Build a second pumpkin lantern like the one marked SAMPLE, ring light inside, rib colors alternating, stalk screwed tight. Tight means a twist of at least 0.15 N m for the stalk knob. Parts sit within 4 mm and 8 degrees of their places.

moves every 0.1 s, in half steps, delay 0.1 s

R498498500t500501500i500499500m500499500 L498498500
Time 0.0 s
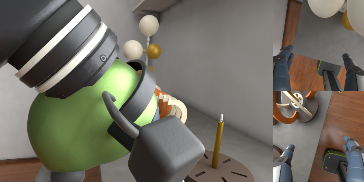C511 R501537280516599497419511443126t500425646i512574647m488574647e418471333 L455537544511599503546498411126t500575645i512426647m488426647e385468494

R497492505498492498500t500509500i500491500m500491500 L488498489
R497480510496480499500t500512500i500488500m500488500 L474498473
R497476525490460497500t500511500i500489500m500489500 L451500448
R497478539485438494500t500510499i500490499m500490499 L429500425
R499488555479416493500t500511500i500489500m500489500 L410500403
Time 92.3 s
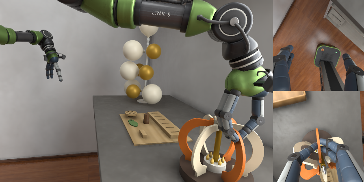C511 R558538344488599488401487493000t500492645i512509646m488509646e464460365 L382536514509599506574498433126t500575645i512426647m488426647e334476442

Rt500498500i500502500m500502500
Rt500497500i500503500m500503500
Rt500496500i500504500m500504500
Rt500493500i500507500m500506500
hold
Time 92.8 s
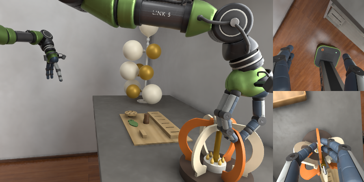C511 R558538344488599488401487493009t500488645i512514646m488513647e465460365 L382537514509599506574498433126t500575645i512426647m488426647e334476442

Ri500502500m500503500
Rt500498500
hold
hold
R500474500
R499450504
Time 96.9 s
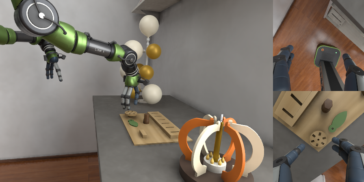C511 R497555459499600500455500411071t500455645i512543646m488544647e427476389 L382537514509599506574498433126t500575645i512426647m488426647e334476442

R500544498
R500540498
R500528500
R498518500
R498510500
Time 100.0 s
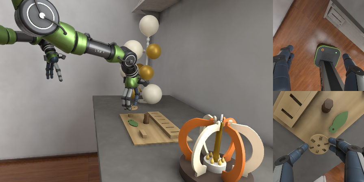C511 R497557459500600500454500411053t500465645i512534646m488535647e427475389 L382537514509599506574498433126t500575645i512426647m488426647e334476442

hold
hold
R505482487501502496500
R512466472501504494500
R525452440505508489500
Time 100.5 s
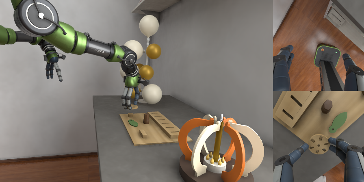C511 R498555459501600500454501411053t500465645i512534646m488535647e426476389 L382537514509599506574498433126t500575645i512426647m488426647e334476442

R540448411507510485500
R552446384508514481500
R562444368509516479500
R567444361509518479500
R568444359506518483500
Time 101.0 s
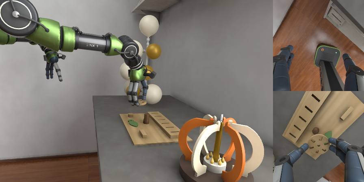C511 R508544439512599505447511416052t500465645i512534646m488535647e418478380 L382537514509599506574497433126t500575645i512426647m488426647e334476442

R570444360503518486500
R572446360503518488500
R574446359500518492500
R574448359499520496500
R576446359498518500500
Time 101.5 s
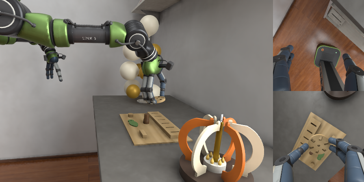C511 R524533408522597506437519424052t500465645i512534646m488535647e416478376 L382537514509599506574498433126t500575645i512426647m488426647e334476442

R576446359497518503500
R576448359496516507500
R576450359497516512500
R580456358496516518500
R584466361497516522500
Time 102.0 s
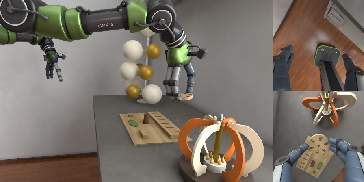C511 R541523379517599503428514432052t500465645i512534646m488535647e433475373 L382537514509599506574498433126t500575645i512426647m488426647e334476442

R582482371499516524500
R576500386499514524500
R555518416500510518500
R534528448499506512500
R514524474
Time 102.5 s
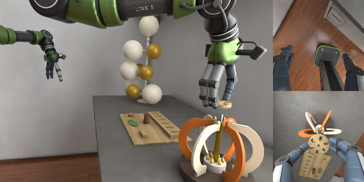C511 R554523359502600502421503438052t500465645i512534646m488535647e453467366 L382536514509599506574498433126t500575645i512426647m488426647e334476442

hold
R498502498498500500500
hold
hold
hold
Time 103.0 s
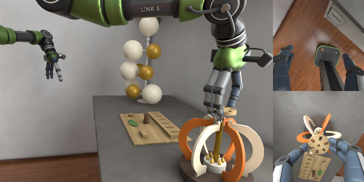C511 R555526357500600501421501439052t500465645i512534646m488535647e457465365 L382537514509599506574498433126t500575645i512426647m488426647e334476442

hold
R498498502
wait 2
R495500503
R495502503
hold
R498502502
R498504502
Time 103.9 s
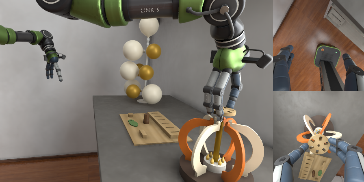C511 R555526357501600501421501439052t500465645i512534646m488535647e457465365 L382537514509599506574498433126t500575645i512426647m488426647e334476442

R498504502
R496504499
R496504499
R496502499
hold
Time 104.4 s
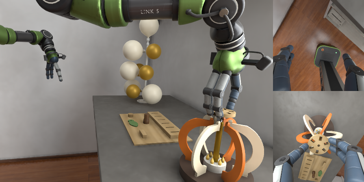C511 R555527357501600501421501439052t500465645i512534646m488535647e457465365 L382537514509599506574498433126t500575645i512426647m488426647e334476442

hold
hold
R498502500503500503500
R498506500505498503500
R498510498
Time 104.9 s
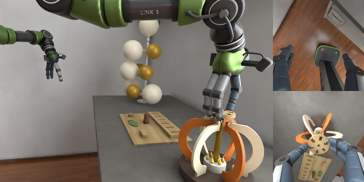C511 R555528357500600501421501439052t500465645i512534646m488535647e457465365 L382537514509599506574498433126t500575645i512426647m488426647e334476442

R498512500
R498510500
R498508500500502500500
R498506500500510500500
R498504500500520500500
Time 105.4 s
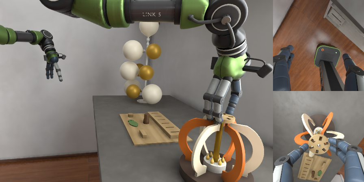C511 R555530357499600503421501438052t500465645i512534646m488535647e459464364 L382537514509599506574498433126t500575645i512426647m488426647e334476442

R496502501500528500500
R496502501500530500500
R496502501500526500500
R498500500500520500500
R498500500
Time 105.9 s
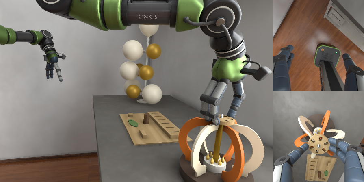C511 R555532357499600504412501452052t500465645i512534646m488535647e457465365 L382537514509599506574498433126t500575645i512426647m488426647e334476442

hold
hold
hold
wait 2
Rt500503500i500498500m500497500
Rt500501500i500500501m500500501
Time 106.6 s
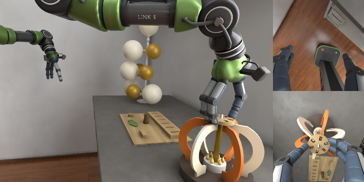C511 R555532357499600504410501457052t500465645i512534646m488535647e456466365 L382537514509599506574498433126t500575645i512426647m488426647e334476442

Rt500498500i500502500m500502500
Rt500497500i500503500m500503500
Rt500496500i500505500m500504500
Rt500495500i500506500m500504500
Ri500507501
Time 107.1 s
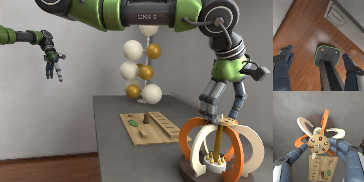C511 R555532357499600504410500457057t500462645i512535646m488538647e456466365 L382537514509599506574498433126t500575645i512426647m488426647e334476442

Ri500507501
Ri500507501
hold
R498490502i500506500
R498470502
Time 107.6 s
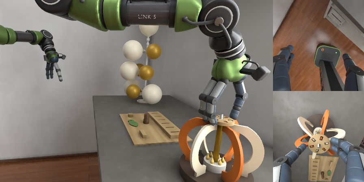C511 R555532357499600503410500457065t500458645i512541646m488540647e456466365 L382537514509599506574498433126t500575645i512426647m488426647e334476442

R498450500i500501500
R498440500i500497500
R496450499
R496468499i500497500
hold
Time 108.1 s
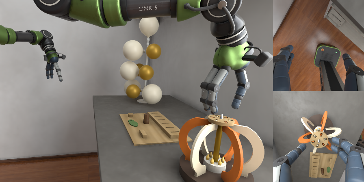C511 R555523357499600504410501457066t500458645i512542646m488540647e455466365 L382536514509599506574498433126t500575645i512426647m488426647e334476442

hold
hold
hold
Rt500498501i500501501m500502500
Rt500490502i500509502m500510501
Rt500479502i500518502m500522502
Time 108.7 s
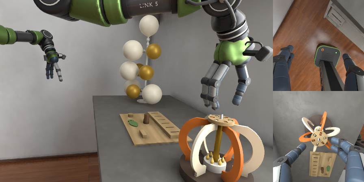C511 R555522357499600504410501457067t500457646i512542647m488541647e456466365 L382537514509599506574498433126t500575645i512426647m488426647e334476442

Rt500472500i500528500m500525501
Rt500479499i500521499m500524498
Rt500485498i500516498
Ri500507498m500508498
hold
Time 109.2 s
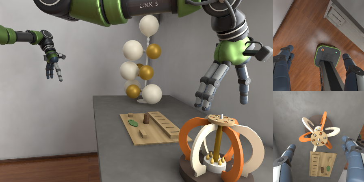C511 R555522357499600504410501457126t500426646i512573647m488572647e456466365 L382537514509599506574498433126t500575645i512426647m488426647e334476442

hold
R487492513499500496500t500508500i500492500m500491500
R475490529500498492500t500512500i500488500m500488500
R455506554499494485500i500488500m500489500
R438524576498492479500t500509499i500490499m500490499
R423542598497488477500t500510500i500489500m500489500
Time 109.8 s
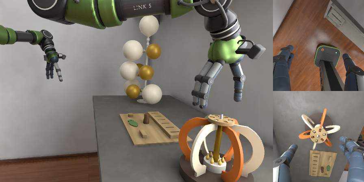C511 R552522362504600503411505455108t500436646i512561647m488562647e446471369 L382536514509599506574498433126t500575645i512426647m488426647e334476442

R414552610497488475500t500511500i500489500m500489500
R411556618498486479500t500511500i500488500m500488500
R408556619498484481500t500510500i500488497m500488497
R410556620499484487500t500510497i500488493m500488493
R410558620500484492500t500511492i500487487m500488487
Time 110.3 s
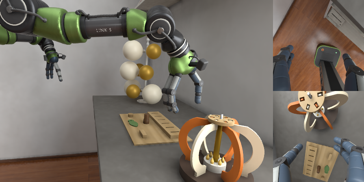C511 R535533385519598502417517447076t500451646i512544645m488544645e422477375 L382537514509599506574498433126t500575645i512426647m488426647e334476442

R414560620500484498500t500512487i500490486m500490486
R414562622500482502500t500511486i500497493m500496493
R416562623498482508500t500504493i500498495m500497495
R418564621497480512500t500502496i500501500m500501500
R420564622496480518500t500501501i500497498m500497498
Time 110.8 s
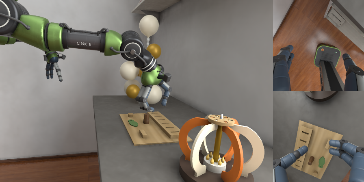C511 R519544408519598503423517438050t500466632i512533632m488533632e412478376 L382537514509599506574498433126t500575645i512426647m488426647e334476442

R422564620495482521500t500502498i500499499m500500499
R428560611495484521500t500502499i500498499m500499499
R440558597495486521500t500504498i500497499m500498499
R454552570496488518500t500500499i500501500m500501500
R470546545i500501500m500501500
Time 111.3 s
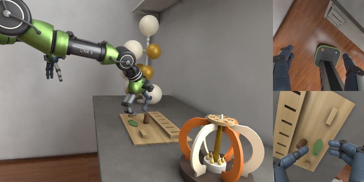C511 R503559433504600500431503428044t500469630i512530630m488531630e418478379 L382537514509599506574498433126t500575645i512426647m488426647e334476442

R483530523m500501500
hold
hold
hold
hold
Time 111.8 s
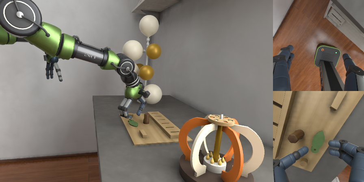C511 R500564437501600500432500426047t500468630i512531630m488532630e420477381 L382537514509599506574498433126t500575645i512426647m488426647e334476442

hold
R500500498500500502500
hold
hold
hold
R498514498
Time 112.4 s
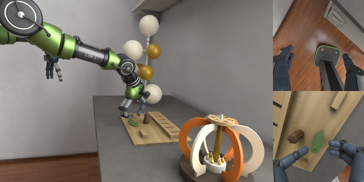C511 R500564437500600499432499426047t500468630i512531630m488532630e420477381 L382537514509599506574498433126t500575645i512426647m488426647e334476442

R499528496502500498500
R499536496
R499534496
R498526498
R500518500
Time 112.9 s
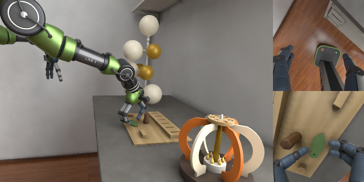C511 R500570436500600500432500426047t500468630i512531630m488532630e422477382 L382537514509599506574498433126t500575645i512426647m488426647e334476442

hold
hold
hold
Rt500504500i500496500m500496500
Rt500505500i500495500m500495500
hold
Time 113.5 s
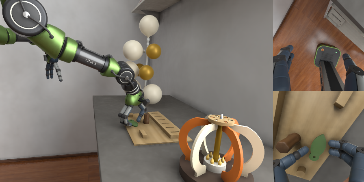C511 R501571437500600501432501426042t500470629i512529630m488529630e423477383 L382537514509599506574498433126t500575645i512426647m488426647e334476442

Rt500505500i500495500m500495500
Rt500505500i500495500m500495500
Rt500505500i500495500m500495500
Rt500505500i500495500m500495500
R498500498t500499500i500501500m500495500
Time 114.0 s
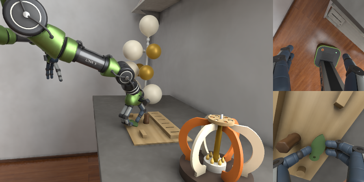C511 R501571437500600501432501426029t500476629i512523631m488522630e423477383 L382537514509599506574498433126t500575645i512426647m488426647e334476442

Ri500501500m500495500
Rt500498500m500495500
Rt500501500i500499500m500501500
Rt500503499i500498499m500499499
R498498500t500504499i500497499m500499499
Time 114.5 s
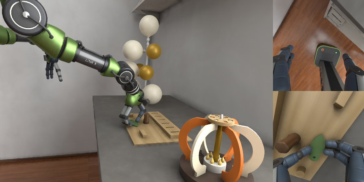C511 R501571437500600501432501426029t500476629i512524631m488519631e423477383 L382537514509599506574498433126t500575645i512426647m488426647e334476442

R498492500
R498486500t500503499
R498480500i500498500m500497499
R498474498t500502500i500498500
R498468498t500502500i500498500
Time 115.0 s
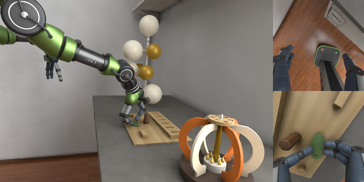C511 R500569437500600500432501426023t500479628i512521630m488518630e422477382 L382537514509599506574498433126t500575645i512426647m488426647e334476442

R498464498t500503502i500496501m500496501
R500472500t500503502i500496501
Rt500503501i500496501m500496501
Rt500505500i500495500m500495500
R498496500t500505500i500495500m500495500
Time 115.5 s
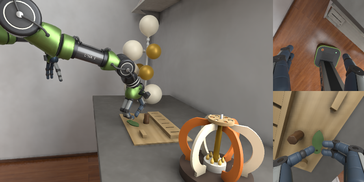C511 R501564437500600500432501426014t500483630i512516631m488513631e420477381 L382537514509599506574498433126t500575645i512426647m488426647e334476442

Rt500505500i500495500m500495500
Rt500505500i500495500m500495500
Rt500505500i500495500m500495500
Rt500503500i500498500m500498500
Rt500490500i500509500m500512500
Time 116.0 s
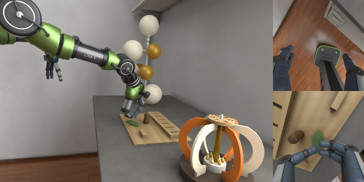C511 R500564437500600500432501426000t500491629i512509631m488506631e420477381 L382537514509599506574498433126t500575645i512426647m488426647e334476442

Rt500480500i500519500m500518500
Rm500522500
Rt500485500i500515500m500517500
hold
hold
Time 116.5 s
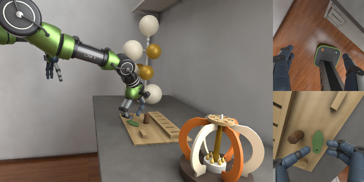C511 R500564437500600500432501426040t500471630i512528631m488528631e420477381 L382537514509599506574498433126t500575645i512426647m488426647e334476442

hold
hold
R500510498500502500500
R500526498500504500500
R500536498
R500536498
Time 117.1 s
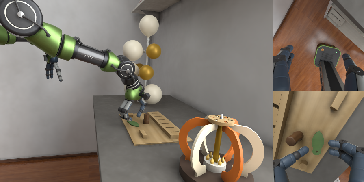C511 R501567436500600500431500427046t500468630i512531631m488531631e421477382 L382537514509599506574498433126t500575645i512426647m488426647e334476442

R500530498500502500500
R498520500
R500512500
R498506500
hold
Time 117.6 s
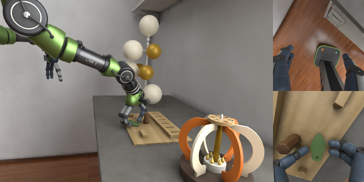C511 R501571437500600500431501428045t500469629i512531631m488531631e423477383 L382537514509599506574498433126t500575645i512426647m488426647e334476442

hold
Rt500500501i500499500m500499500
Rt500501500
Rt500504499i500497499m500497499
Ri500497499m500497499
R497500497i500497499m500497499
Rt500503500i500497500m500497500
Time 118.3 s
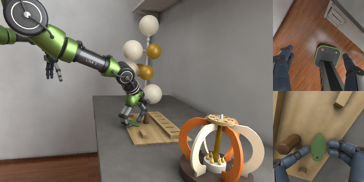C511 R501572437500600501431501428040t500472628i512529630m488529630e423477383 L382537514509599506574498433126t500575645i512426647m488426647e334476442

hold
Rt500502500i500498500m500498500
Rt500502500i500498500m500498500
Rt500502500i500498500m500498500
Rt500502500i500498500m500498500
Rt500502500i500498500m500498500
Rt500502500i500498500m500498500
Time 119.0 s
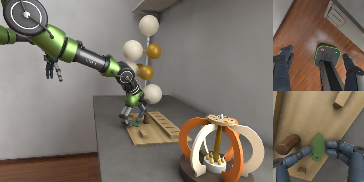C511 R501572436500600500431500428032t500476628i512524630m488524630e423477383 L382537514509599506574498433126t500575645i512426647m488426647e334476442

Rt500502500i500498500m500498500
R498500500500492500500t500502500i500498500m500498500
R498500500500480500500t500502500i500498500m500498500
R500500500500468500500i500497500
R500500498500464500500t500502500m500498500
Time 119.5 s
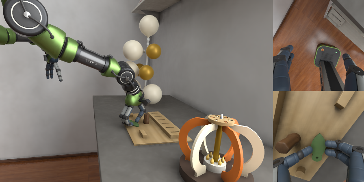C511 R501571437500600500435500424027t500478628i512523630m488522630e423477383 L382537514509599506574498433126t500575645i512426647m488426647e334476442

R500500498500468500500
R498500500500478500500t500502500i500497499
R498500500500486500500t500501500i500498500
Rt500499500i500499500m500501500
Rt500498500i500502500m500502500
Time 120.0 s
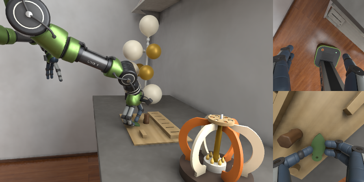C511 R501571437500600500450500413026t500478628i512523630m488521630e425476383 L382537514509599506574498433126t500575645i512426647m488426647e334476442

Rt500496500i500504500m500504500
Rt500495500i500505500m500505500
Rt500493500i500506500m500507500
Rt500492501
Rt500492501
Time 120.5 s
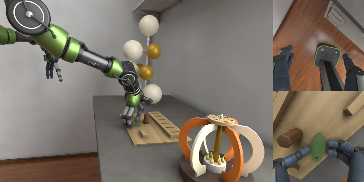C511 R501572436500600500450500413039t500472628i512528630m488528630e425476383 L382537514509599506574498433126t500575645i512426647m488426647e334476442

Rt500494502
Rt500495502m500501500
R498500500500506500500
R500498498498516502500
R500498498498526502500t500498501
R500500498496532501500t500499501
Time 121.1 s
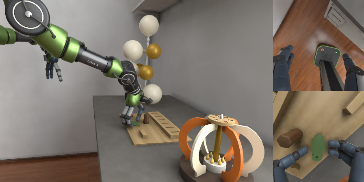C511 R501571436500600500448500415046t500467629i512530630m488529630e425477383 L382537514509599506574498433126t500575645i512426647m488426647e334476442

R500500500498528502500t500500501
R498500498498518502500t500501501
Rt500501501
R498502498
R498502498t500502500
